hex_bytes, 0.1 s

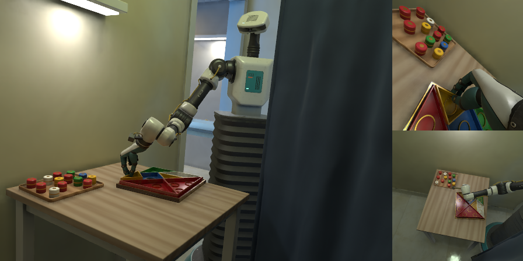R -244 364 1168, 6 100 -2, -88 6 47, 0, tips 15 39 124, 24 51 125, 6 54 125, -10 43 56, -22 42 51. Base. Camera 1206, 1 14 99, 100 -9 0

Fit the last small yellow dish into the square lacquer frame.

80281281B800800800FFF800800800800800800800800800800800800800800800800800800
